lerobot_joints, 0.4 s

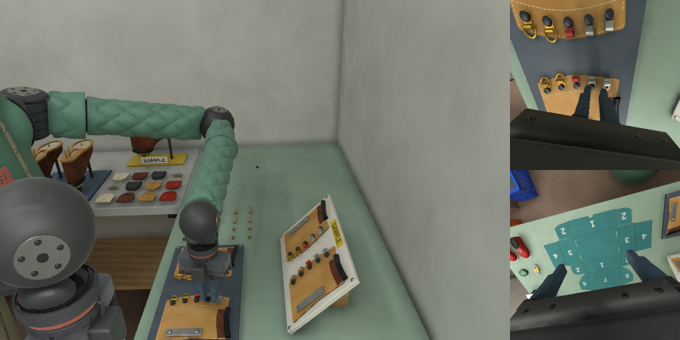R joints 6 105 1 122 106 -87 31, 547 -541 323, 0 0 -100, 0 100 0, 110. L joints 78 23 -95 115 75 -86 -12, 588 -85 39, 0 0 -100, 97 -26 0, 16. Torso joints 635. Base. Camera 734 -809 707, -3 90 -43, 100 1 -4
{"right_j1.pos": 5.7, "right_j2.pos": 105.1, "right_j3.pos": 0.8, "right_j4.pos": 122.3, "right_j5.pos": 105.9, "right_j6.pos": -87.3, "right_j7.pos": 31.3, "right_grip.pos": 100, "left_j1.pos": 78.1, "left_j2.pos": 22.8, "left_j3.pos": -95.1, "left_j4.pos": 115.0, "left_j5.pos": 75.3, "left_j6.pos": -85.6, "left_j7.pos": -11.6, "left_grip.pos": 15, "t1.pos": 634.9, "forward.pos": 0.0, "left.pos": 0.0, "turn_left.pos": 0.0}

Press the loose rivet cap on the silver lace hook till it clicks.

{"right_j1.pos": 5.7, "right_j2.pos": 105.1, "right_j3.pos": 0.8, "right_j4.pos": 122.2, "right_j5.pos": 105.9, "right_j6.pos": -87.3, "right_j7.pos": 31.3, "right_grip.pos": 100, "left_j1.pos": 77.7, "left_j2.pos": 22.6, "left_j3.pos": -95.3, "left_j4.pos": 114.0, "left_j5.pos": 74.8, "left_j6.pos": -85.2, "left_j7.pos": -12.3, "left_grip.pos": 15, "t1.pos": 634.9, "forward.pos": 0.0, "left.pos": 0.0, "turn_left.pos": 0.0}
